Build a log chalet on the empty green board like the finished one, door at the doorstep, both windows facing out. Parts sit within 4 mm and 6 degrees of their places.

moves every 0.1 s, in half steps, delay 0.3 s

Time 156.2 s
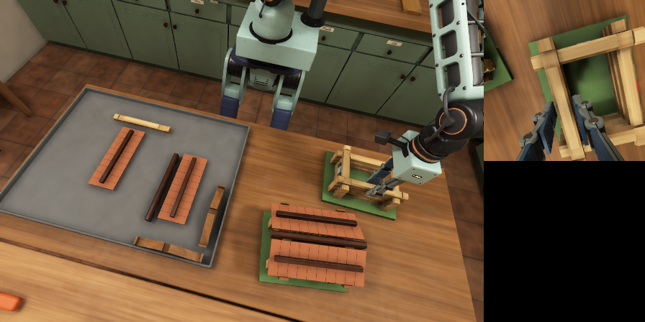C560 R602642317498600500526500597027e585535394

R421452526
R393468535
R381484539e454446529
R380492540e455454527
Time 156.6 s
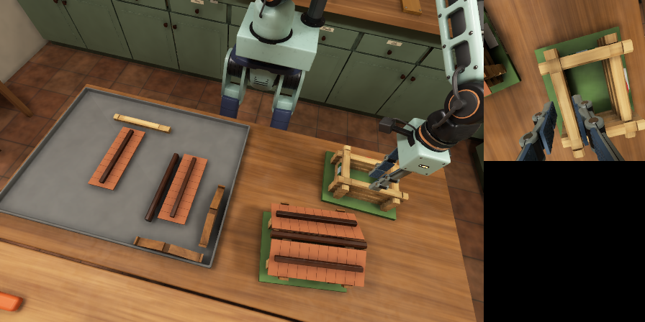C560 R597632318498600500526501597027e582528398

R380496540e452460522
R380498540e449466519
R381500539502498501500e451470515
R383500539e452474513
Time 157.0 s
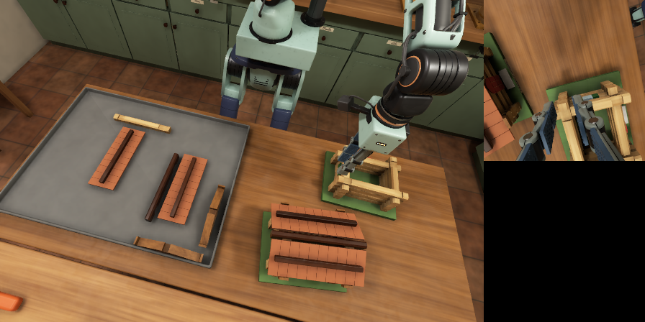C560 R573628327499600499526501597027e571516405

R383500539e452478513
R380500540e452482511
R380500540e454484507
R380500540e455488504
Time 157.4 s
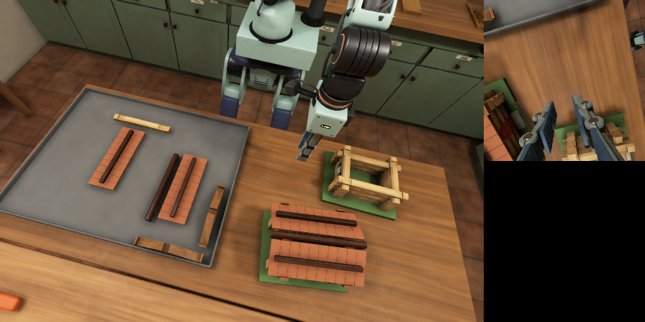C560 R548627336499600500525500597027e560509408

R379500540500500500500e456492502
R380500540
R381500539
R380500540
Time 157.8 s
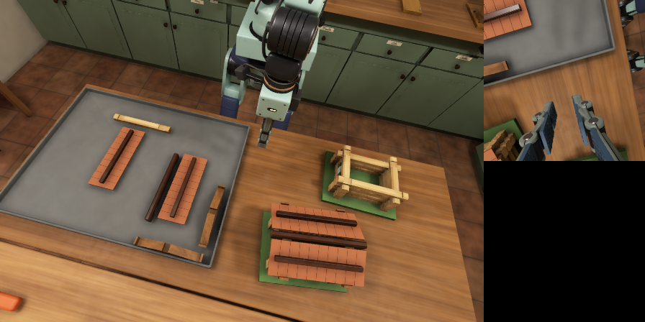C560 R522627345499600500525500597027e550506410

R382500541
R382500541
R380500540
R381500539
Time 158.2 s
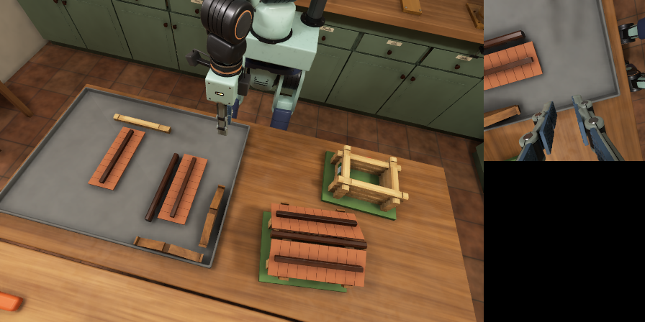C560 R496627354500600500525500597027e540505410

R381502539
R381504539
R383512539
R386522538
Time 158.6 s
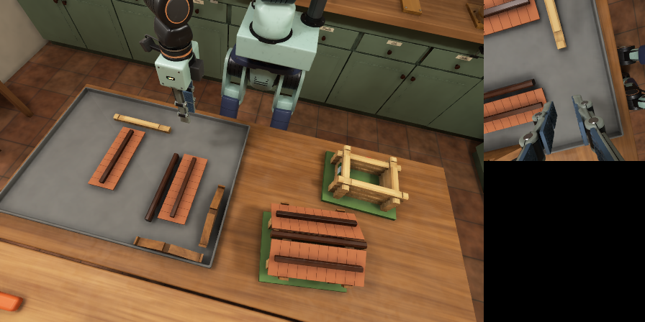C560 R471627363500600500525500597027e529507406

R395540536
R413554528
R438564520
R462566513499498502500
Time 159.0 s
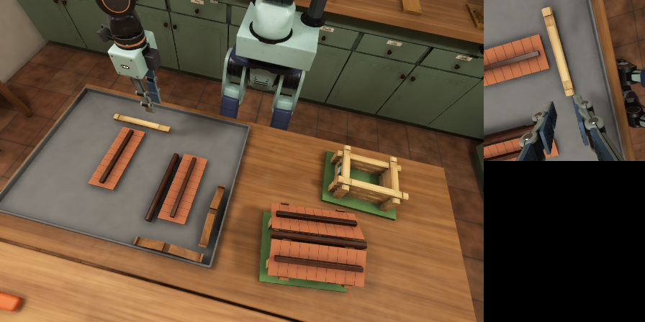C560 R446630371500600500525500597027e514513401

R483562506
R493550501
R497534501
R500522500
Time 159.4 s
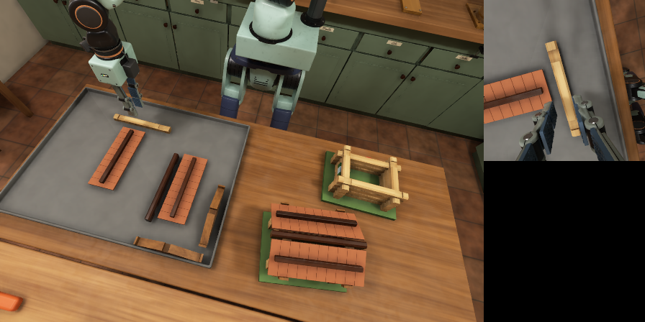C560 R431643377500600500524500597027e500523397

hold
hold
hold
R500500500
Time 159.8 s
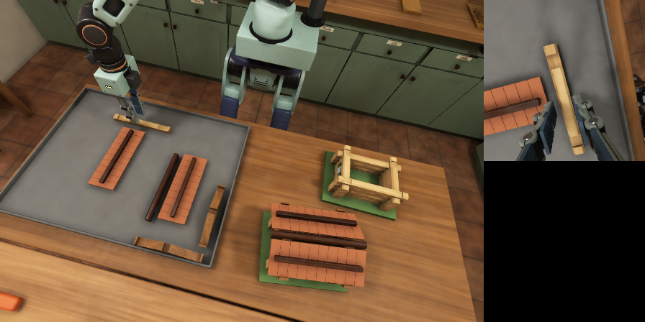C560 R430651377499600500524500597027e497527395

R500502500
R502514501e499510491
R504528501
R502538501
R500536500
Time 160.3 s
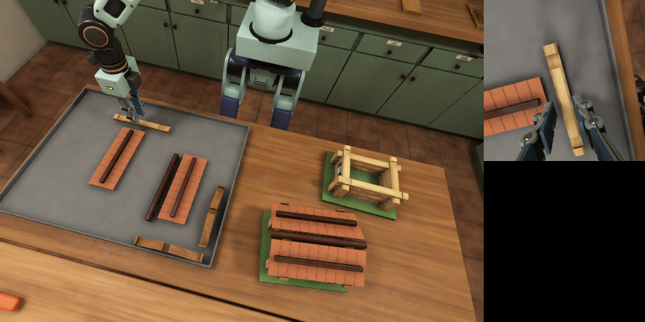C560 R430652377499600500524500597027e497527394

R500522500
R500508500500502500500
hold
hold
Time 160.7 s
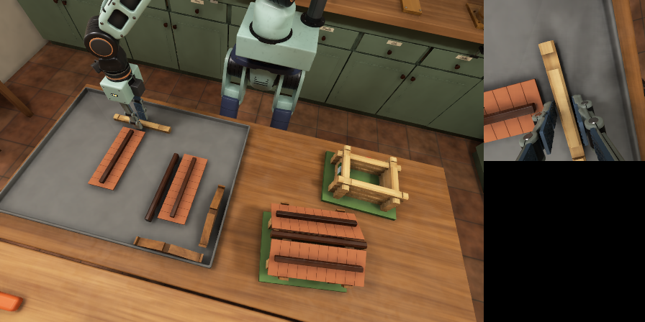C560 R431659377499600500524500597027e495531392

R500500500500500500473
hold
hold
hold
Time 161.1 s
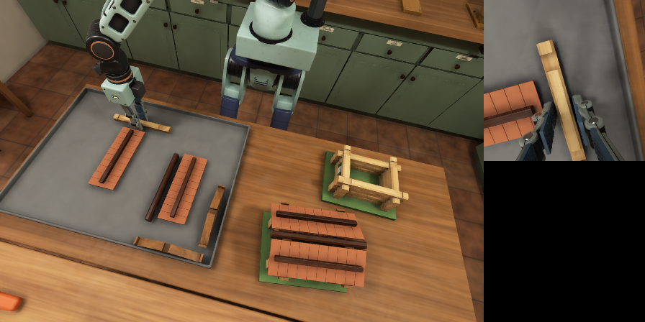C560 R431660377499600500525500597027e495531392

hold
hold
R500496500
R500478500
